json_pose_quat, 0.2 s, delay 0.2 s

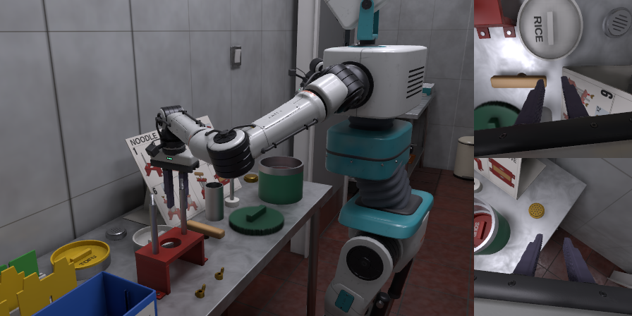R 453 -253 207, 40 25 -88, 54 -84 0, 40. L 459 371 93, 6 -7 -100, 98 21 4, 32. Base. Camera -319 1171 564, 55 -78 -29, -82 -58 -1
{"right": {"position": [0.453, -0.253, 0.207], "rotation": [0.066, -0.932, -0.271, -0.234], "gripper": 0.040}, "left": {"position": [0.459, 0.371, 0.093], "rotation": [0.045, 0.629, 0.776, -0.009], "gripper": 0.032}, "base": [0.000, 0.000, 0.000]}

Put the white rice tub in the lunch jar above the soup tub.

{"left": {"position": [0.450, 0.427, 0.089], "rotation": [-0.079, 0.650, 0.752, 0.078]}}
